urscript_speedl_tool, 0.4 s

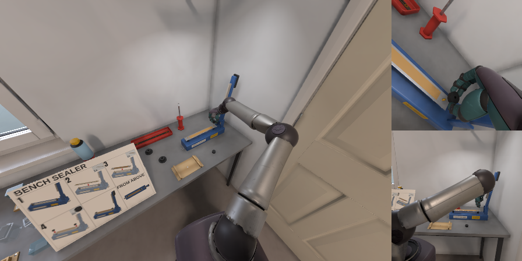R 137 595 756, 14 98 11, -64 0 77, 18, tips 15 30 124, 24 64 125, 6 63 125, -10 43 56, -22 42 50. Base. Camera 1462, 0 67 74, 100 0 0

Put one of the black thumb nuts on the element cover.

speedl(in_tool([0.005, -0.001, 0.035, 0.00, 0.00, 0.00]), a=5)
rq_move(245)
set_thumb([0.000, 0.000, 0.000])
set_index([0.000, 0.000, 0.000])
set_middle([0.000, 0.000, 0.000])
set_ring([0.000, 0.000, 0.000])
set_little([0.000, 0.000, 0.000])
set_base([0.000, 0.000, 0.000])
